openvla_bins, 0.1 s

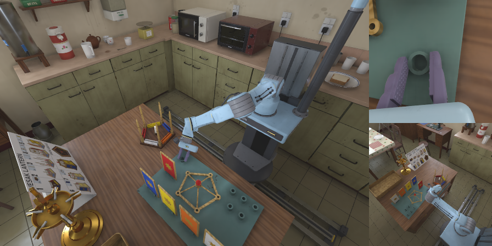R -24 191 986, -32 95 -5, -90 -28 34, 30. Base. Camera 843, -3 -73 -69

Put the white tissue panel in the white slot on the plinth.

130 126 130 128 128 128 2 128 128 128
